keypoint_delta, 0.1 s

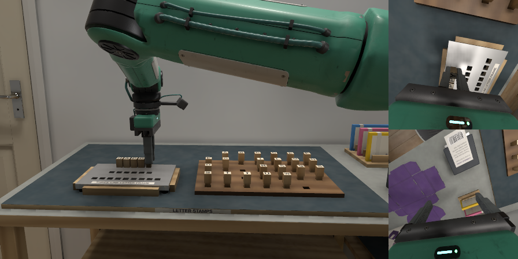R 620 74 780, 0 100 0, -95 0 30, 110. L -121 259 821, 1 100 0, -7 0 -100, 16. Base. Camera 320, 0 22 98, 100 1 0

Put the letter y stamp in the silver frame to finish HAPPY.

R500500500500500500500500500 L499510500501499516499499485 B500500500
